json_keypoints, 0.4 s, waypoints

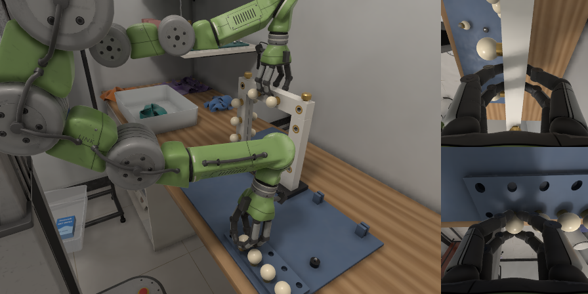R 355 -262 835, -29 0 -96, 0 -100 0, 2, tips 21 -8 144, 18 11 145, -18 7 143, -18 -8 144. L 639 5 1106, 2 0 -100, 100 4 2, 26, tips 18 21 145, 18 -21 145, -18 -21 145, -18 21 145. Base. Camera 40 -646 1391, 46 74 -50, 86 -52 2
{"right": {"points": [389.5, -261.7, 949.9, 355.0, -250.9, 834.9, 355.0, -273.3, 835.0], "thumb": [20.8, -7.6, 143.9], "index": [18.4, 10.9, 144.8], "middle": [-18.4, 6.9, 143.0], "ring": [-18.4, -7.7, 144.2]}, "left": {"points": [636.6, 4.9, 1226.1, 661.7, 6.1, 1106.5, 615.4, 4.1, 1105.7], "thumb": [18.3, 21.2, 144.7], "index": [18.4, -21.1, 144.9], "middle": [-18.4, -21.1, 144.7], "ring": [-18.4, 21.4, 144.8]}, "base": [0.0, 0.0, 0.000]}

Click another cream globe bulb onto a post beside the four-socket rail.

{"right": {"points": [390.0, -261.9, 955.7, 355.1, -252.1, 840.9, 355.0, -272.1, 841.0], "thumb": [17.8, 24.4, 119.8], "index": [18.4, -35.6, 106.3], "middle": [-18.4, -34.6, 107.5], "ring": [-18.4, 36.8, 105.7]}, "left": {"points": [637.8, 4.8, 1210.7, 653.9, 6.2, 1090.8, 622.2, 4.8, 1090.7], "thumb": [17.9, -16.7, 121.7], "index": [18.4, 30.9, 106.4], "middle": [-18.4, 30.0, 107.2], "ring": [-18.4, -29.3, 108.0]}, "base": [-0.4, 0.0, 0.000]}
